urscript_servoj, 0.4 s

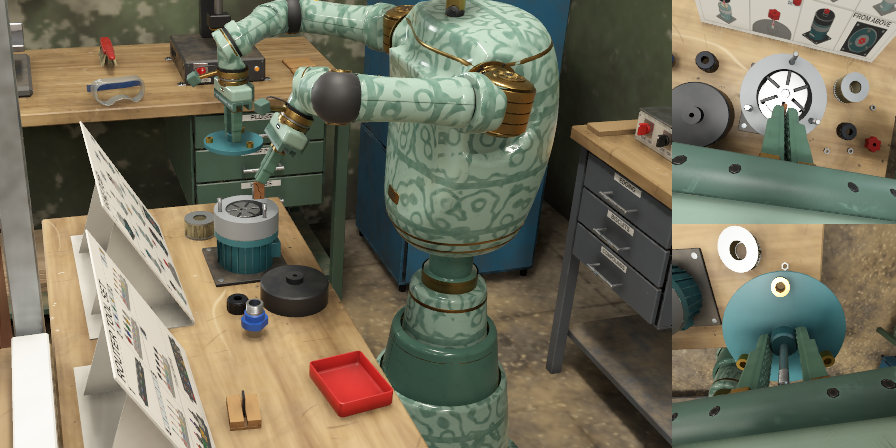R joints 91 55 -88 111 124 -110 81, 436 -260 200, 0 0 -100, 18 -98 0, 27. L joints 103 8 -104 113 95 -100 141, 425 -22 200, 49 0 -87, 1 -100 0, 3. Torso joints 399. Base. Camera 822 1706 979, -27 -85 -45, -96 29 4
servoj([1.5876, 0.9646, -1.5281, 1.9374, 2.1566, -1.9146, 1.4076]) # right
rq_move(192) # right
servoj([1.7915, 0.1347, -1.8219, 1.9660, 1.6523, -1.7494, 2.4538]) # left
rq_move(249) # left
set_torso([0.399])
set_base([0.000, 0.000, 0.0000])

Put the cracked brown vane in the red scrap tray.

servoj([1.5911, 0.9648, -1.5281, 1.9393, 2.1603, -1.9174, 1.4109]) # right
rq_move(253) # right
servoj([1.8420, 0.3852, -1.7914, 2.1220, 1.6557, -1.7251, 2.2955]) # left
rq_move(255) # left
set_base([0.000, 0.000, -0.0001])
